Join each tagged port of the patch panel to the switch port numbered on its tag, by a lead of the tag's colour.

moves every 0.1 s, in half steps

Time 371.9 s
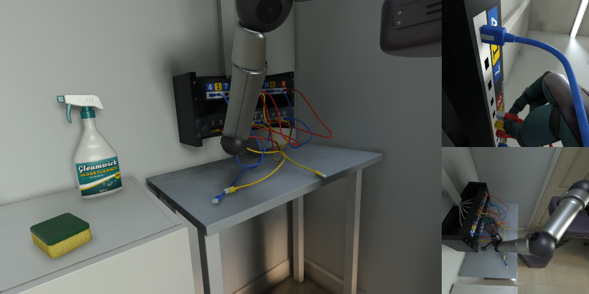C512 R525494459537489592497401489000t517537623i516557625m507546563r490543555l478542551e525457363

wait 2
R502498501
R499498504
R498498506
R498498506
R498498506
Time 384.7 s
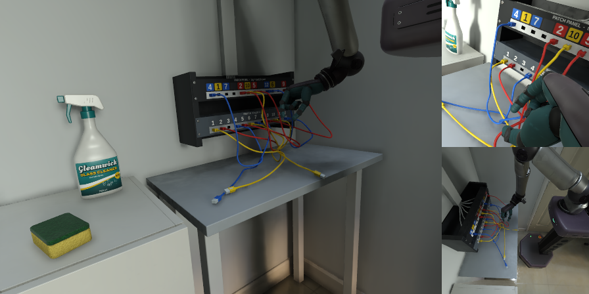C512 R556515435458586472415473545011t515528625i515565626m507544574r490540566l479539559e569400420

R534552479515412508500e494586537
R531552480513414509500
R530552478512414511500
R528552480511418512500
R528552480509420514500
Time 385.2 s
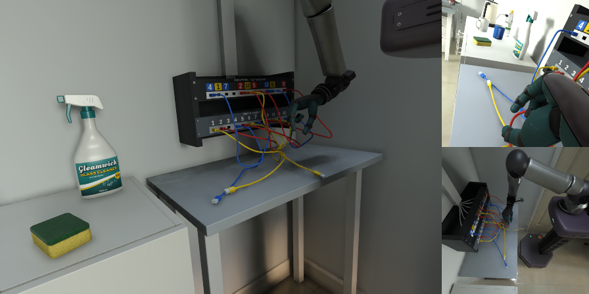C512 R562526430473587459407465487011t515528625i515565626m507544574r490540566l479539559e567416426

R527552481508424515500
R526550483505426515500
R524550481502430515500
R522550482501436514500
R520554480501444511500
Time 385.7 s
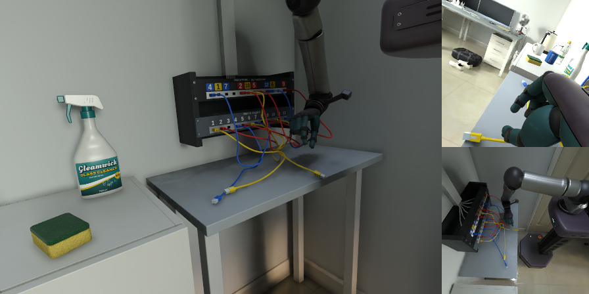C512 R568536427486586451429457445011t515528625i515565626m507544574r490540566l479539559e565432428

R517558480499452510500
R513560479499464507500
R507558483
R503544487
R502526491
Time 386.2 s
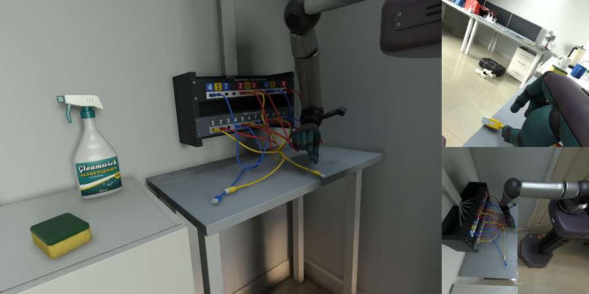C512 R570547423492585449442454432011t515528625i515565626m507544574r490540566l479539559e564444428

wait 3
R501500498
Rl500499501
hold
R500500497
hold
hold
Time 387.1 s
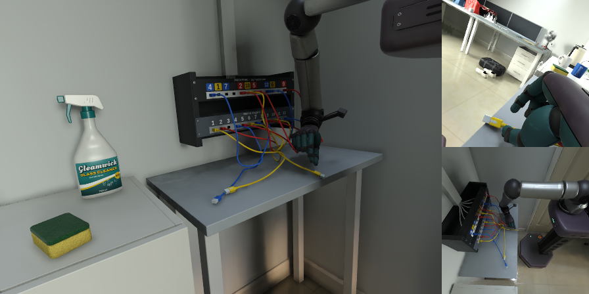C512 R570548423492586449442454432011t515528625i515565626m507544574r490540566l479538560e564445427

R501500498l500500499
hold
Rl500501499
R501500498
R502506489500502497500t500498500i500502500
R503516473501504493500l501500500
R503524466499504492500t500498500
R504530469501502493500
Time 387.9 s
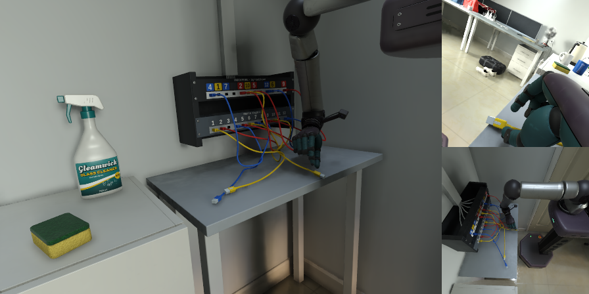C512 R570550420494586449440456433014t515527625i515567626m507544574r490540566l479539559e563446427

R503530479501502496500
R502528489
R501522493
R501516498500500500500
hold
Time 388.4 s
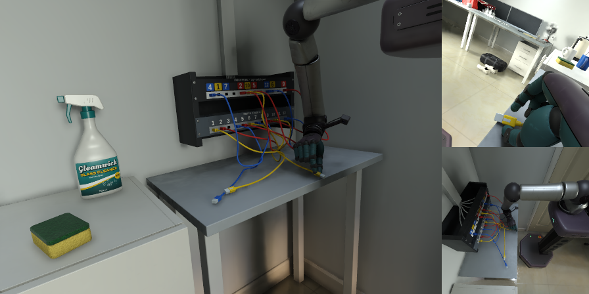C512 R570555418495586449439457434011t516529624i515567626m507544574r490540566l479539559e563449426

Rt499496501
R501506496t499501501i500494500
Rt499501501
Ri500494500
Rt499501501i501493500
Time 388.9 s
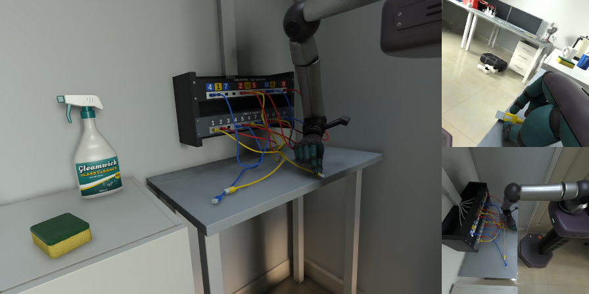C512 R570556418495586449438458434004t517534624i515562626m507544574r490540566l479539559e563449426

Rt499500500i501494498
Rt499507498i502488496m500500498r500500498l500500498
Rm500500497r500500497
Rt499505499i501493498m500500497l500500497
Rm500500497r500500497
